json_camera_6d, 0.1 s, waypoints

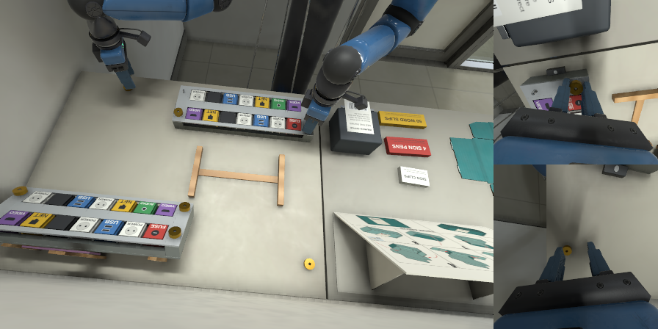R -349 -256 716, -6 41 91, 25 89 -38, 44. L 183 -116 707, -6 40 91, -41 82 -39, 25. Base. Camera 644, 6 -40 -91
{"right": {"position": [-0.349, -0.256, 0.716], "rotation": [0.965, -0.210, 0.154, 0.254, 0.888, -0.382], "gripper": 0.044}, "left": {"position": [0.183, -0.116, 0.707], "rotation": [0.909, 0.400, -0.116, -0.412, 0.824, -0.388], "gripper": 0.025}, "base": [0.000, 0.000, 0.000]}

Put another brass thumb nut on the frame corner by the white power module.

{"right": {"position": [-0.381, -0.261, 0.754], "rotation": [0.871, -0.426, 0.246, 0.488, 0.809, -0.326], "gripper": 0.044}, "left": {"position": [0.184, -0.115, 0.706], "rotation": [0.916, 0.385, -0.113, -0.397, 0.830, -0.391], "gripper": 0.014}, "base": [0.000, 0.000, 0.000]}
